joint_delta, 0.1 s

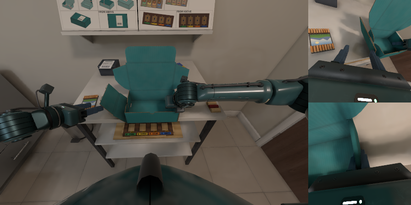R joints 86 37 -100 115 48 -76 85, 497 -112 26, 55 0 -84, 1 -100 1, 9. L joints 75 89 -94 137 30 -24 64, 433 235 96, 75 -45 -48, -42 -89 18, 62. Torso joints 298. Base. Head -1 44. Camera 111 -2 429, 72 -2 -70, -2 -100 0

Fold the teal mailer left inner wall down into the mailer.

R499499497500495500498491 L543440534479728447395503 B500500500
